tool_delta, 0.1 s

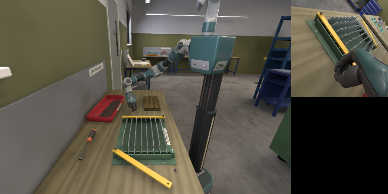R -86 499 951, -1 100 0, 46 1 -89, 0, tips 15 39 123, 23 54 125, 5 54 125, -10 42 57, -22 41 51. Base. Camera 553, 1 38 93, 100 -2 0

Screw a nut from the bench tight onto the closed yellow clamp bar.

R486507473500501478500t501511496i499494497m500495497r499501499l500500500 B500500500
